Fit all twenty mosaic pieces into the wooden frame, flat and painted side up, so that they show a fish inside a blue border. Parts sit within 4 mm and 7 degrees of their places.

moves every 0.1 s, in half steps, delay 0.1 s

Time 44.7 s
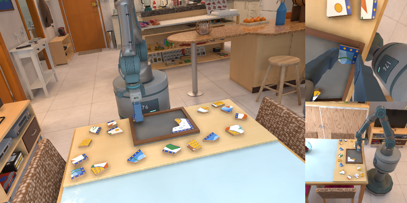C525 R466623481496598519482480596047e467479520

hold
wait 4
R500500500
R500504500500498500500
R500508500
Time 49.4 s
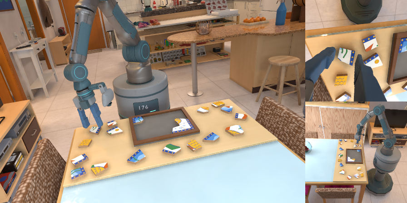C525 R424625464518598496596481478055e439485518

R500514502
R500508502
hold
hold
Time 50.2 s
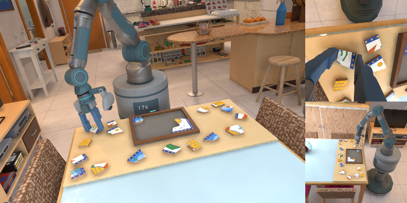C525 R424629464519598496596481478047e438487515

hold
R500498502500500500495
hold
hold
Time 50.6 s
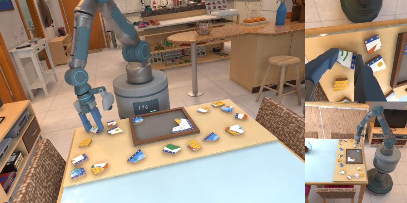C525 R424629464519598497596481478047e438487515

R500490502
R500482502
R503474503
R507466503
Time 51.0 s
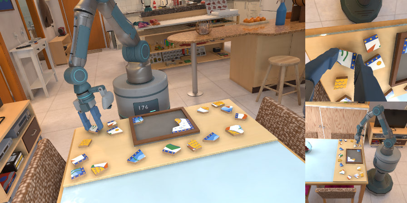C525 R424626464519598497596481478047e438486516

R519464504500498500500
R539470507500496500500
R570480509500494500500
R597488512500492500500
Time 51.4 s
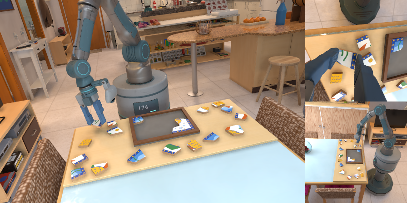C525 R430620465518598497596481480047e442482520

R617494515500490500500
R627496515498488498500
R632498517500488498500
R634498518500488498500
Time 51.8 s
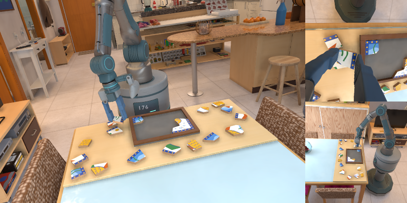C525 R455619468518598498598482488047e454478523

R633498517500488496500
R632496516500488496500
R632498517500488496500
R633500515500488498500
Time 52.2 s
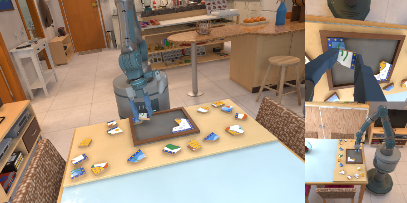C525 R484619471518598500598482496047e468477524

R630502516500488498500
R624506515500490496500
R604508512500492496500
R582510509500492496500
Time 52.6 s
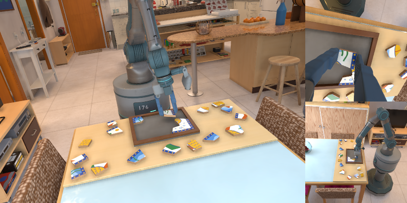C525 R511621474518598501598482504047e481478524

R550506506
R524504504
hold
hold
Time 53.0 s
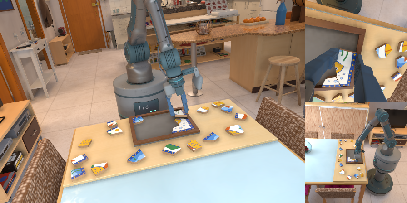C525 R521623475519598502598481507047e487480523

hold
hold
hold
R498502500498498500500
R498506500
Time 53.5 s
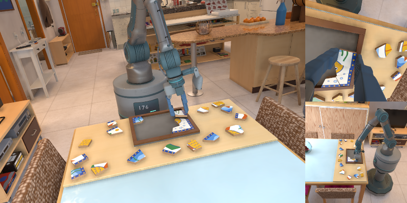C525 R521623475519598502598481507047e487480523

R498508502
R498508502
R500508500
R502506500500500500510
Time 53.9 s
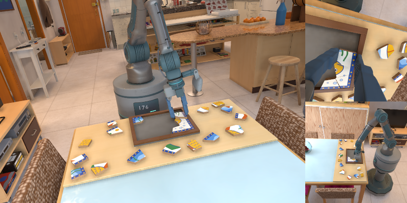C525 R521625475519598501598481508047e488481521

R502502500
R500500500500500500505
hold
hold
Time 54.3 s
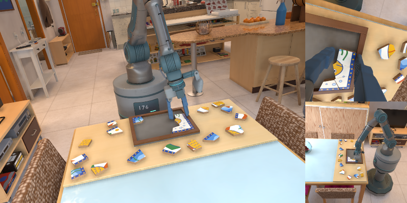C525 R521626474519598502598481508057e489482520

hold
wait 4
R498496504
hold
R498498502
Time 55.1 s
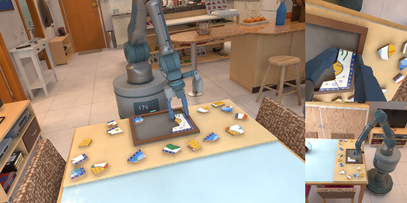C525 R521626475519598502598481508052e488482520

hold
hold
R500492502
R500486502
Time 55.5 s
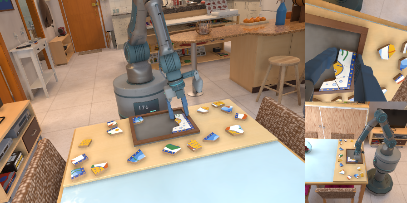C525 R521626475519598502598481508052e488482520

R500480502
R502476502500502500496
R513474507500512500500
R529476512500524500500
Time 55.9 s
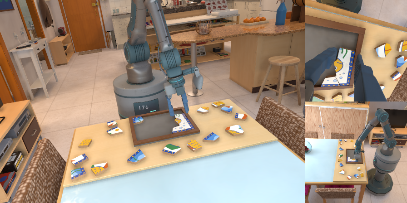C525 R522622475519598501598481506052e487480523

R553486524500544498500
R575492531500560498500
R578496533500564498500
R576498531500562498500
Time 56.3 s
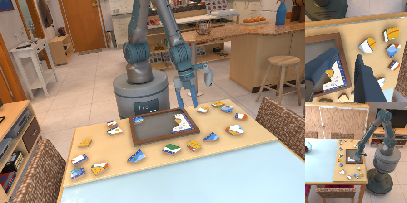C525 R535619480518598494594481471048e492478529

R571500531499560498500
R569500530501558497500
R569502528499558496500
R567504527500558497500
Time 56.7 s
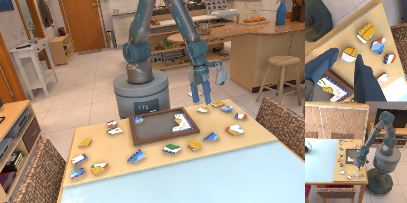C525 R551620486514598486572480433048e501479534

R561508529500554497500
R553508523498546499500
R533504516498530499500
R514502507501514498500
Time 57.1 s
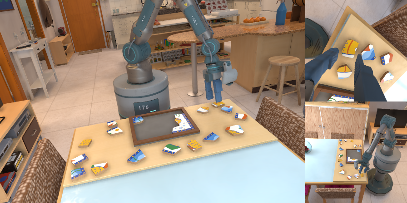C525 R564622491508598481543479412048e511482537

R501500503501504498500
hold
hold
R499506502
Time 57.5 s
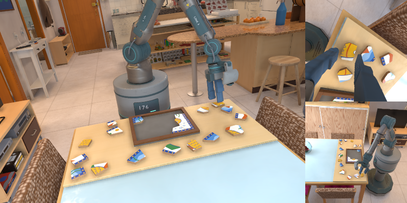C525 R565623491508598481540479411048e512483537

R497516501
R497520501
R497518501
R497514501
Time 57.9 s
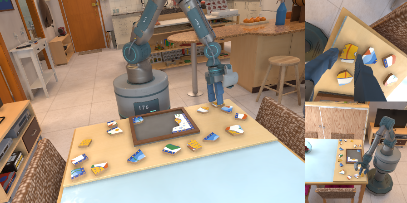C525 R565626491508598481540479411048e514484536

R497510501
hold
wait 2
R499498502500500500489
hold
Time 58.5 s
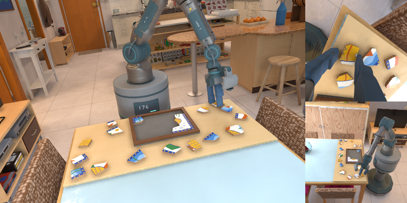C525 R565629491508598481540479411048e516486535

hold
hold
hold
R497498501499500497495
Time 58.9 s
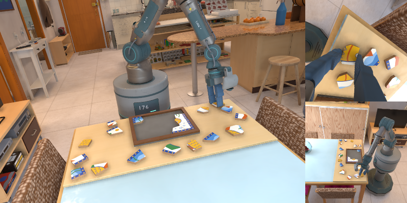C525 R565629491508598481540479411040e516486535

hold
R498498499500500500500
hold
R499498502
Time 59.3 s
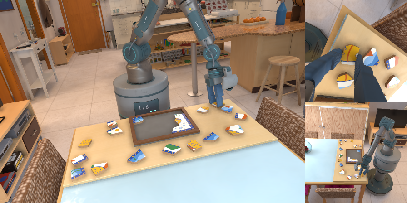C525 R565629491509598481540479411039e516486535

R499494502
R499488502
R497478501
R497470501
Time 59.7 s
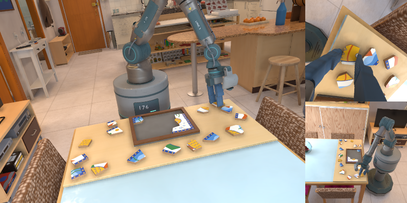C525 R565628491509598481540479411039e515485535

R488466497500494500500
R477466488500484500500
R462474478500470500500
R445486467500456500500
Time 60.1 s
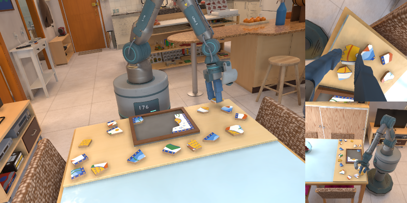C525 R562621490510598481545479413039e510482537

R432494461500448500500
R430494460500446500500
R430496461499446501500
R430498461499444501500
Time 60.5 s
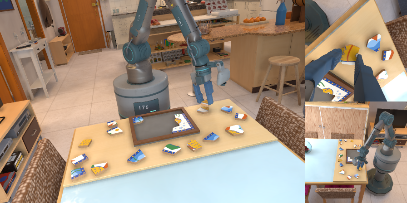C525 R549620482516598487573479435039e501479533

R424500456500440500500
R418500453500434500500
R413500448498430501500
R406504446499424502500
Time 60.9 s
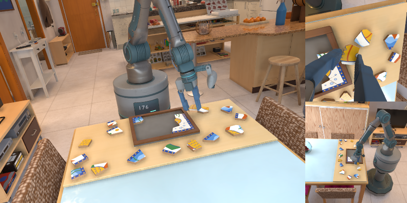C525 R533620472521598495594478473039e492480525

R407508447500426502500
R422510456500438502500
R444508470500454502500
R469506484500474502500
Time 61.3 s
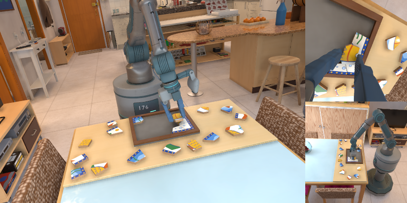C525 R514622461521597507595478524039e483484514

R487504496499488502500
R496500499
hold
hold
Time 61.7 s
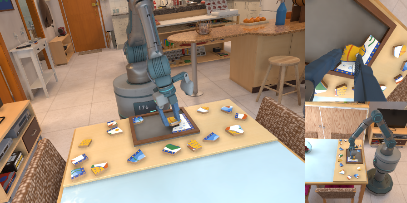C525 R510623458520598509591479535039e482486512

hold
R499500502
R499504502
R501506503498498499500
R501506503
R500506500
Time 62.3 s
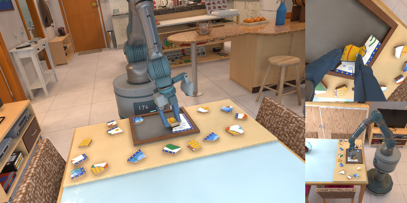C525 R510624458520598509591479536039e482486511

R500508500
R502506501500500500510
R502502501
R500498500500500500504
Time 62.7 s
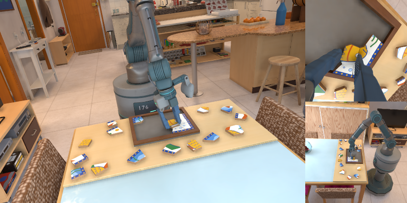C525 R510626458520598509591479536040e483487510

R499498502
hold
hold
hold
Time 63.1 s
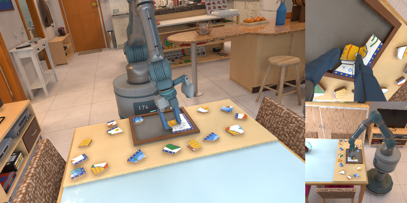C525 R510626458520598509591479536044e483487509

hold
R499492502
R499488502
R500480500
R499476497500504500520
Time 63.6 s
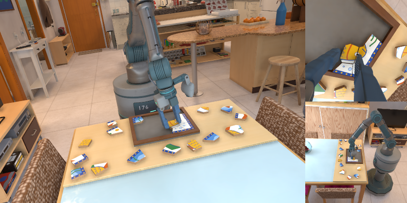C525 R510625458520598509591479536044e483487510

R497474486499512502500
R494478470499524502500
R492484444499546502500
R490492420499564502500
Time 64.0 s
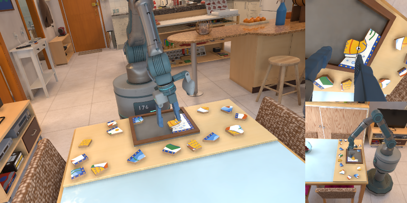C525 R510620453519598506595480523064e482485512

R489496403500576502500
R487500393500584502500
R486502391498586502500
R487506396499582502500
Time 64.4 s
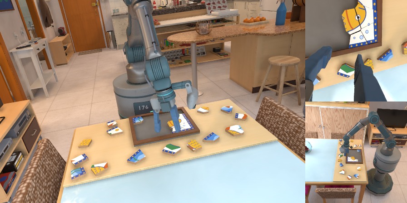C525 R507620431518598495592482466064e481491505

R491508414499570503500
R492510433497554502500
R496506459496534501500
R498504482497516500500
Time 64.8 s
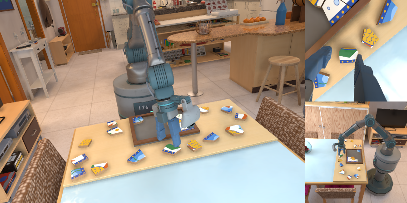C525 R505622414512599488566483427064e482499496

R500500494499506502500
hold
hold
hold
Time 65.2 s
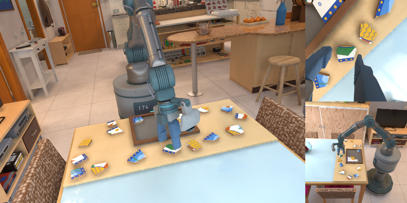C525 R505623412510599487563484424064e483501495

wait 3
R500498503
hold
hold
R499506502
R499516502498498499500
R499520502
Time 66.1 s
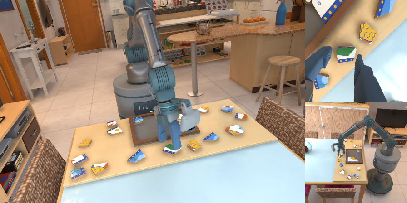C525 R505624412510599487563483424064e483501495

R499518502
R499514502
R500510503
hold
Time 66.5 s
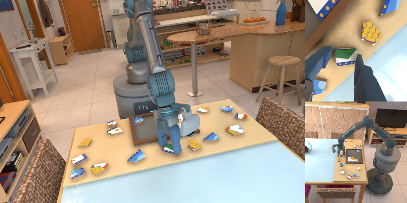C525 R505628412511598487563483425064e483503493

hold
R500496500500500500488
hold
R499498502
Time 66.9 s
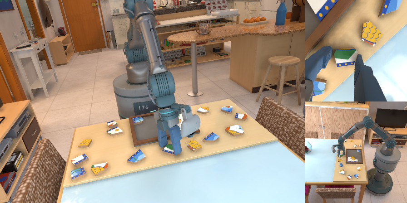C525 R505629412511599487563483425061e483503493

hold
hold
R499498502500500500495
hold
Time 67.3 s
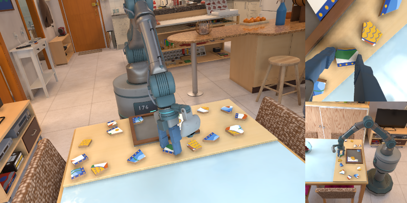C525 R505629412511599487563483425055e483503493

hold
R500492503
R500484503
R500472503
R499466504498498499500
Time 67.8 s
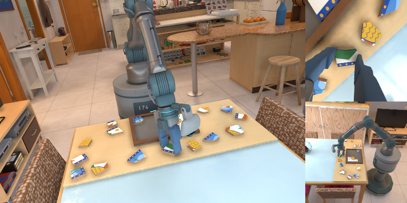C525 R505628412511599487563483425055e483502493

R499466517501490498500
R497468531501480498500
R496480555500466500500
R494490581500452500500
